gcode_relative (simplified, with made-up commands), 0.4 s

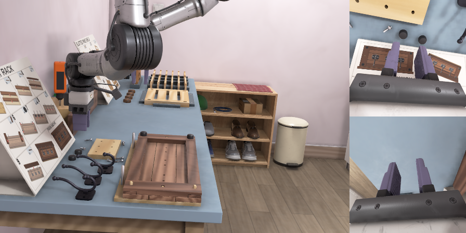R 16 -264 180, 0 0 -100, 100 0 0, 31. L 159 45 94, 0 0 -100, 0 100 0, 29. Base. Camera -96 1296 462, -1 -97 -25, -100 0 6

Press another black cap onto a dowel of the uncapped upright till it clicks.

T1 G91 G1 X4.0 Y-22.8 Z-0.3
T2 G91 G1 X8.8 Y-8.5 Z-21.9
